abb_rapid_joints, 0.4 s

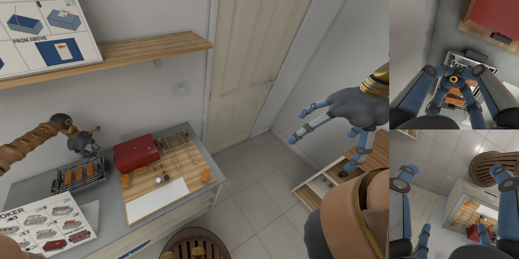R joints 104 95 -64 136 113 -104 -54, 355 -480 529, 0 0 -100, 0 100 0, 195, tips 0 -110 179, 109 0 179, 0 109 179, -109 0 179. L joints 68 74 -100 78 76 -78 97, 680 577 128, 0 0 -100, -9 -100 0, 12, tips 0 15 178, 16 0 179, 0 -17 178, -15 0 179. Torso joints 523. Base. Camera 113 -10 906, 66 -8 -75, -12 -99 0
T_ROB_R: MoveAbsJ [104.4,95.0,-63.9,136.2,112.5,-103.7,-54.3], vmax, fine, tool0;
T_ROB_R: g_MoveTo 195.4;
T_ROB_R: Set_thumb [0.0,-109.6,178.9];
T_ROB_R: Set_index [109.4,0.0,179.0];
T_ROB_R: Set_middle [0.0,109.4,179.0];
T_ROB_R: Set_ring [-109.4,0.0,179.0];
T_ROB_L: MoveAbsJ [68.2,74.0,-99.6,77.7,75.9,-77.6,97.2], vmax, fine, tool0;
T_ROB_L: g_MoveTo 12.0;
T_ROB_L: Set_thumb [0.0,14.6,178.2];
T_ROB_L: Set_index [15.8,0.4,178.9];
T_ROB_L: Set_middle [0.0,-17.0,178.2];
T_ROB_L: Set_ring [-15.4,-0.1,179.0];
Set_torso [523.4];
Set_base [0.0,0.0,0.0];

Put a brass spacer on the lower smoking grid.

T_ROB_R: MoveAbsJ [104.4,94.9,-64.0,136.2,112.4,-103.7,-54.3], vmax, fine, tool0;
T_ROB_L: MoveAbsJ [67.3,72.0,-101.2,74.9,74.9,-74.9,96.3], vmax, fine, tool0;
T_ROB_L: g_MoveTo 0.3;
T_ROB_L: Set_thumb [0.0,3.5,171.6];
T_ROB_L: Set_index [-2.2,-0.8,168.9];
T_ROB_L: Set_middle [0.4,-0.7,169.0];
T_ROB_L: Set_ring [2.4,-0.9,168.1];
Set_base [0.1,-0.1,0.0];
